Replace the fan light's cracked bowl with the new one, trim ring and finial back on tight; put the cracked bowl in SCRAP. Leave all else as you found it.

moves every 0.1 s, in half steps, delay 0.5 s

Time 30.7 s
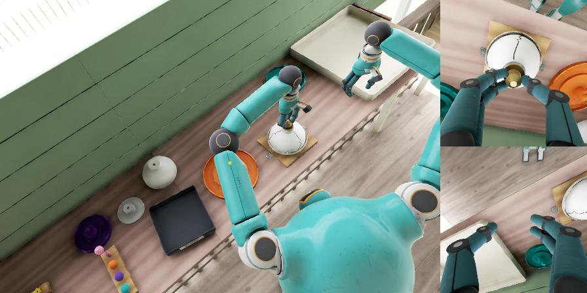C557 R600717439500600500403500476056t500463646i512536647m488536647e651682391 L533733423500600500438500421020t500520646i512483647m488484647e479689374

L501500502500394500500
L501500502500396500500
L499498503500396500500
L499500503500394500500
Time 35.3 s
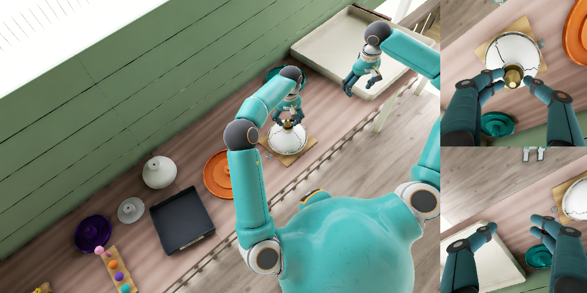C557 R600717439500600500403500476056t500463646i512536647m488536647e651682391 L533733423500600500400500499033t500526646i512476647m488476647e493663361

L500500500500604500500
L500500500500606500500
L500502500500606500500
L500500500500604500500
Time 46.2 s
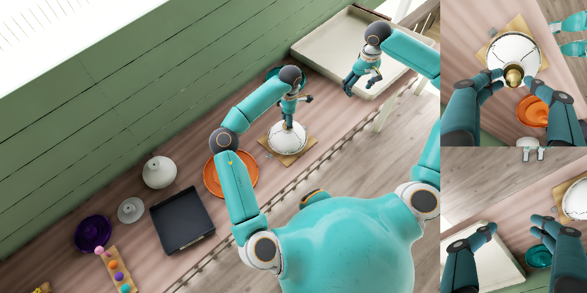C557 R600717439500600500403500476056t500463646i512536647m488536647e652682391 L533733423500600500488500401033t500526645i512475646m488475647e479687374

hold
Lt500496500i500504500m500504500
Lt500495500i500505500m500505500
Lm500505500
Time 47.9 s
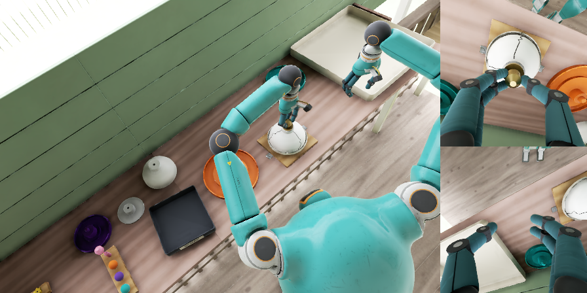C557 R600717439500600500403500476056t500463646i512536647m488536647e651682391 L533733423500600500445500416018t500519645i512483646m488484646e478689375

L501500502500394500500t500484493i500511496m500510496
L499500503500394500500t500484494
L498500501500394500500
L498498501501394502500
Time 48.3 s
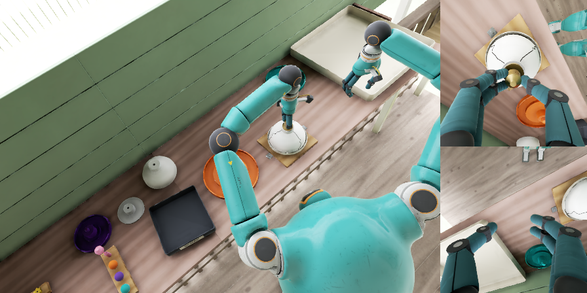C557 R600717439500600500403500476056t500463646i512536647m488536647e651682391 L533733423500600500507500400018t500519645i512483646m488485646e479687374

L499500503501396502500
L499500503500396500500e508480491
L498500501500394500500
L496500501500394500500
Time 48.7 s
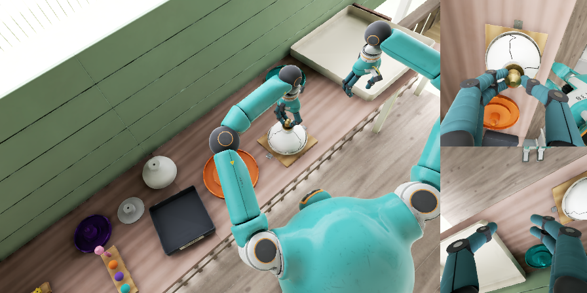C557 R600717439500600500403500476056t500463646i512536647m488536647e651682391 L533733422500600500569500428017t500518645i512483646m488485646e479683372

L498500501500396500500
L498500501501396502500
L498500501501394502500e510476486
L497500499500394500500
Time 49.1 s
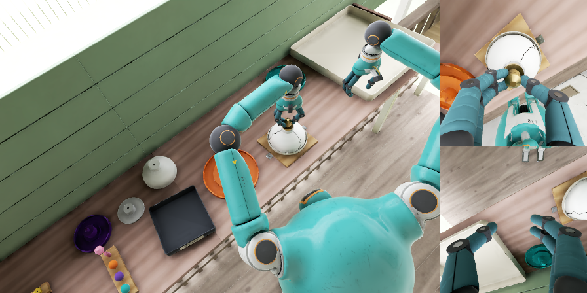C557 R600717439500600500403500476056t500463646i512536647m488536647e652682391 L533733423500600500600500508017t500518645i512483646m488485646e481679371

L497500499500396500500
L497500499500396500500
L497500499498394501500
L497500499498394501500e520478489
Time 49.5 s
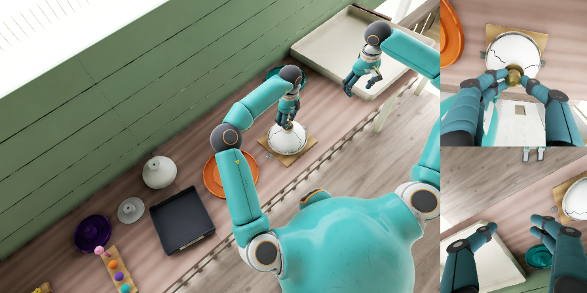C557 R600717439500600500403500476056t500463646i512536647m488536647e651682391 L533733423500600500564500577017t500518645i512483646m488485646e482676369

L497500499500396500500
L499498498501396502500
L499496498500396500500
L499496498500394500500
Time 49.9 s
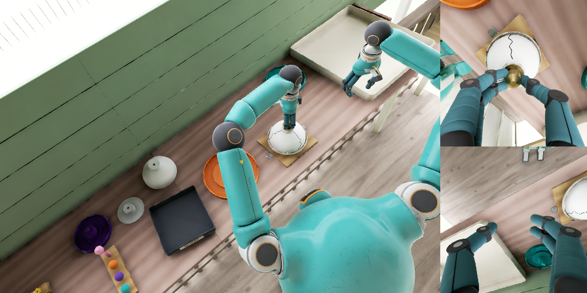C557 R600717439500600500403500476056t500463646i512536647m488536647e651682391 L533733423500600500491500600017t500518645i512483646m488485646e484671366

L499498498500394500500
L500498500500396500500
L502498499500396500500e530480488
L500498500500396500500
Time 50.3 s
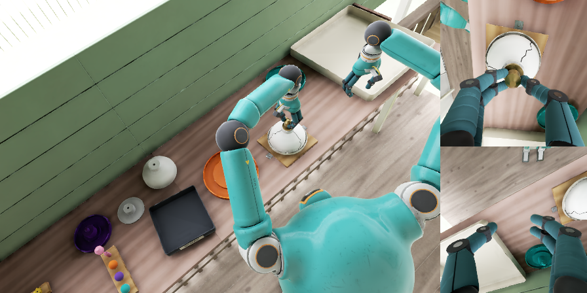C557 R600717439500600500403500476056t500463646i512536647m488536647e651682391 L533732423500600500423500563017t500518645i512483646m488485646e488667364

L500498500500402500500
L500502500498438501500
L500498500500478500500
hold
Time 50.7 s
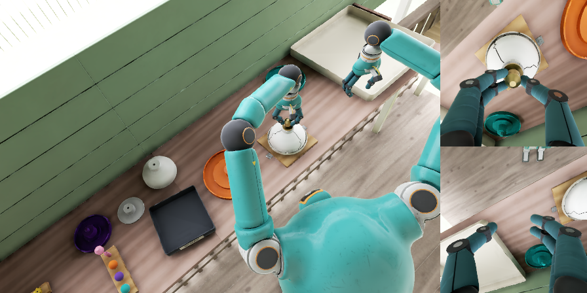C557 R600717439500600500403500476056t500463646i512536647m488536647e651682391 L533732423500600500401500489017t500518645i512483646m488485646e492663361

hold
L500492500500508500500
R497500499 L500484500500514500500
R484502497 L498474501500522500500
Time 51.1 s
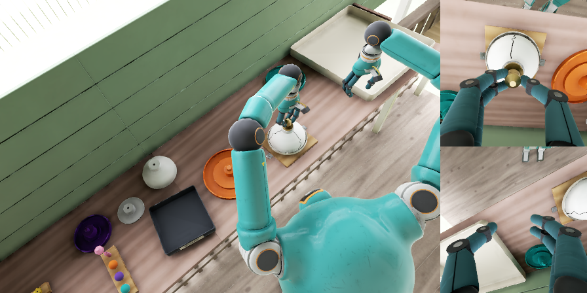C557 R600717439500600500403500476056t500463646i512536647m488536647e651682391 L533732423500600500426500433017t500518645i512483646m488485646e498660359

R466502493 L496468501500528500500
R440504486 L489468504500532500500
R418506481 L477474506500530500500
R406508479 L448494514500520500500
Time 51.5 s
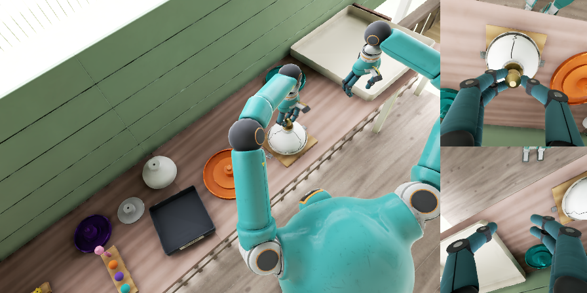C557 R600717439500600500403500476056t500463646i512536647m488536647e651682391 L533731423500600500427500431017t500518645i512483646m488485646e497659359

R403508476e443488519 L419514521
R401508476e436486517 L405526524
R401508476e431492519 L402532523
R402506478e427494516 L406532523
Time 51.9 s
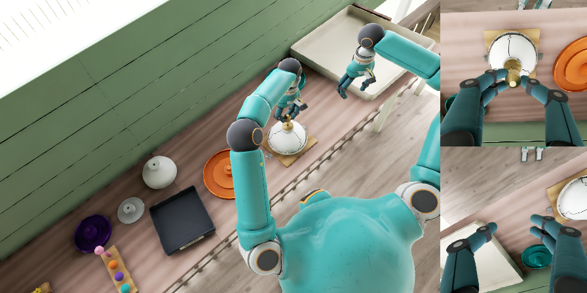C557 R595717438500600500403500476056t500463646i512536647m488536647e648681393 L532725423500600500417500444017t500518645i512483646m488485646e496659358

R402510478e424496513 L406536523
R401506476501500502500e422494507 L407532525e448532509
R403512476e422498507 L408536523e449540511
R415526480e430506507 L417542522e460536512
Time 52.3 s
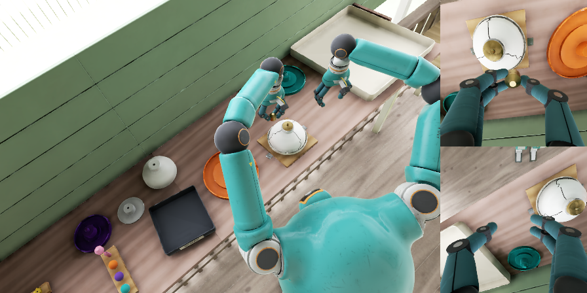C557 R572719432501600500403501476056t500463646i512536647m488536647e635679398 L516726427500600500411500455017t500518645i512483646m488485646e486661359

R429536484e443514507 L432550519
R452532489e463514504 L458558512
R472528493e480510503 L480570505
R489516498 L494576500
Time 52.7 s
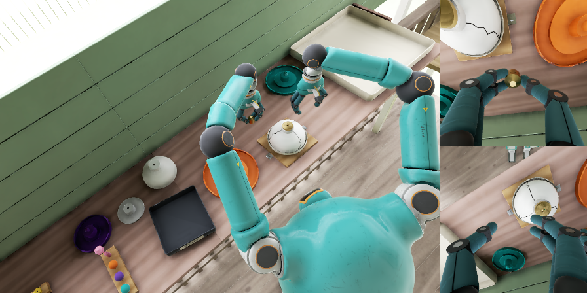C557 R550721427500600500403500476056t500463646i512536647m488536647e618678400 L496734432500600500411500455017t500518645i512483646m488485646e475667360

L500574500
L502558499e486528509
L500542500e485526507
L500528500e489520506
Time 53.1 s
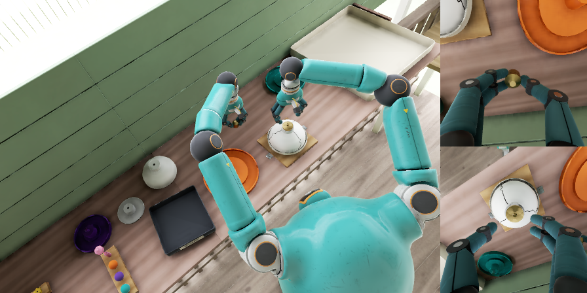C557 R534727423500600500403500476056t500463646i512536647m488536647e605680401 L481745435500600500411500454017t500518645i512483646m488485646e468675363

L500518500e495510504
L500508500
hold
hold
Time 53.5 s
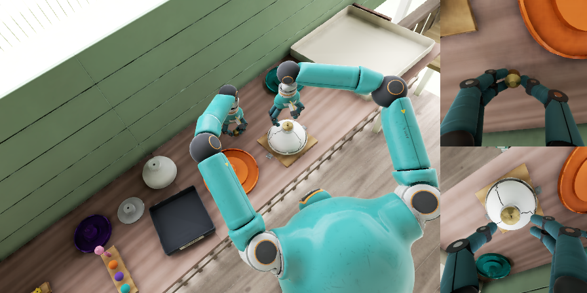C557 R533729423500600500403500476056t500463646i512536647m488536647e604681402 L480760435500600500411500455017t500518645i512483646m488485646e465681365

hold
R504510501t500503500i500498500m500498500 Lt500492497i500506498m500505498
R508522499t500509498i500494499m500494499 L500500500t500501500i500501500m500501500
R510530499t500504500i500497500m500497500 Lt500502500i500499500m500499500
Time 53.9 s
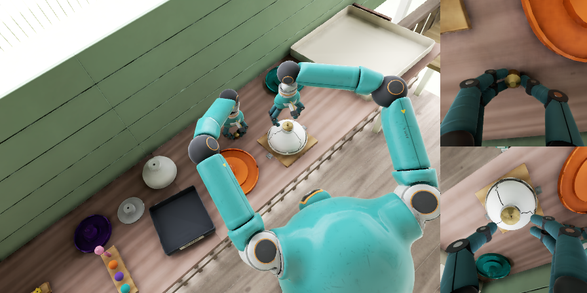C557 R533729423500600500403500476056t500463646i512536647m488536647e604681402 L480764435500600500411500455017t500518645i512483646m488485646e464683366

R508534499t500499500i500499500m500499500 L500498500t500503500i500497500m500497500
R504530499 L500488500t500503500i500496500m500496500
R502522499i500501500m500501500 L500478500t500507500i500491500m500490500
R500512500 L500466500t500507500i500492500m500490500
L500462500m500493500
